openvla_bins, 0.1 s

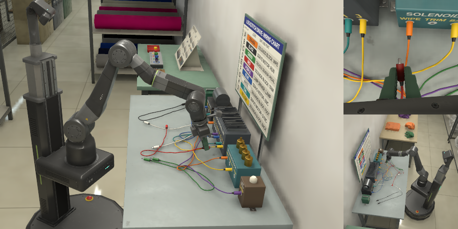R 151 141 1626, 24 85 48, 21 44 -87, 11. Base. Camera 921, 5 -90 -43

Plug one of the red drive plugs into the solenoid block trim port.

139 139 118 127 134 131 0 128 128 128
